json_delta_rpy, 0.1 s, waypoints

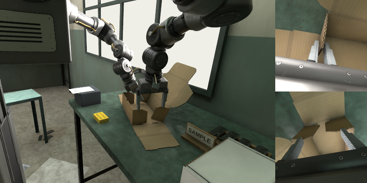R 447 -33 93, 11 14 -98, -97 23 -7, 100. L 512 176 38, 53 -12 -84, -23 -97 0, 14. Base. Camera 96 -570 372, 44 84 -33, 89 -45 6

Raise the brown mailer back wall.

{"right": {"position": {"x": -0.4, "y": -0.6, "z": -11.1}, "rotation": {"roll": 0.2, "pitch": 1.7, "yaw": 0.1}}, "left": {"position": {"x": -19.1, "y": 8.3, "z": 34.0}, "rotation": {"roll": 0.0, "pitch": 0.4, "yaw": 0.1}}, "base": {"forward": 0.0, "left": 0.0, "turn_left": 0.1}}
